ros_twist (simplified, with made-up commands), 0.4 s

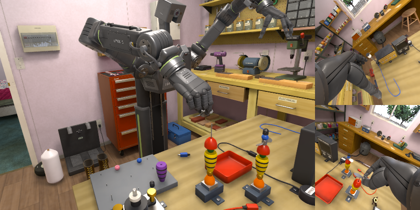R 586 -387 254, 4 34 -94, 99 -13 -1, 1, tips 13 30 104, 14 49 105, 6 38 52, -8 35 47, -18 35 43. L 553 133 425, 0 0 -100, -100 0 0, 81, tips 13 10 103, 18 -89 104, 3 -90 105, -11 -90 102, -24 -88 86. Base. Camera 852 -763 419, -72 62 -31, 66 75 -5

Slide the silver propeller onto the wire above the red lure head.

right_twist: {linear: {x: 0.016, y: 0.009, z: -0.016}, angular: {x: 0.00, y: 0.00, z: 0.00}}
right_gripper: {position: 0.000}
right_thumb: {thumb_x: 0.000, thumb_y: 0.000, thumb_z: 0.000}
right_index: {index_x: 0.000, index_y: 0.000, index_z: 0.000}
right_middle: {middle_x: 0.000, middle_y: 0.000, middle_z: 0.000}
right_ring: {ring_x: 0.000, ring_y: 0.000, ring_z: 0.000}
right_little: {little_x: 0.000, little_y: 0.000, little_z: 0.000}
left_twist: {linear: {x: 0.000, y: 0.000, z: 0.000}, angular: {x: 0.00, y: 0.00, z: 0.00}}
left_gripper: {position: 0.081}
left_thumb: {thumb_x: 0.000, thumb_y: 0.000, thumb_z: 0.000}
left_index: {index_x: 0.000, index_y: 0.000, index_z: 0.000}
left_middle: {middle_x: 0.000, middle_y: 0.000, middle_z: 0.000}
left_ring: {ring_x: 0.000, ring_y: 0.000, ring_z: 0.000}
left_little: {little_x: 0.000, little_y: 0.000, little_z: 0.000}
cmd_vel: {linear: {x: 0.000, y: 0.000}, angular: {z: 0.000}}
